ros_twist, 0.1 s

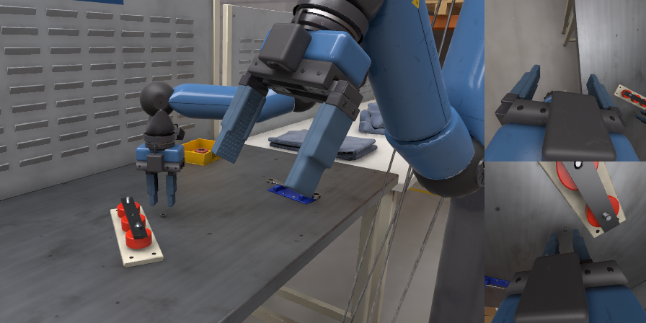R 579 -115 42, -1 0 -100, 98 -22 -1, 30. L 444 407 284, 45 24 -86, 53 -85 4, 94. Base. Camera 503 766 391, -11 -95 -28, -99 11 2

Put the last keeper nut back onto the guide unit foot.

right_twist: {linear: {x: -0.009, y: 0.003, z: -0.050}, angular: {x: 0.00, y: 0.00, z: -0.08}}
right_gripper: {position: 0.030}
left_twist: {linear: {x: 0.000, y: 0.000, z: 0.000}, angular: {x: 0.00, y: 0.00, z: 0.00}}
left_gripper: {position: 0.094}
cmd_vel: {linear: {x: 0.000, y: 0.000}, angular: {z: 0.00}}
